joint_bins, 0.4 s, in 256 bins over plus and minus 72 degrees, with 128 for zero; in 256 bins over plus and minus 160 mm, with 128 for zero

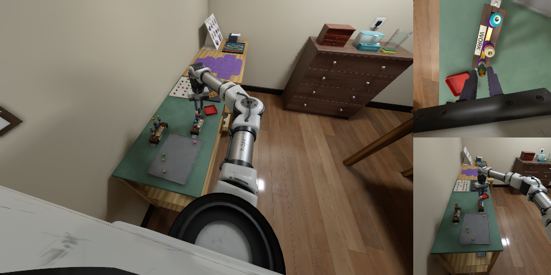R joints 9 90 -93 58 -88 87 -159, 862 229 113, 0 0 -100, -47 88 0, 20. Torso joints 630. Base. Camera 243 19 655, 60 16 -79, 25 -97 0

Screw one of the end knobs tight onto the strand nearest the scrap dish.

128 128 128 128 128 128 125 0 128 128 128 128
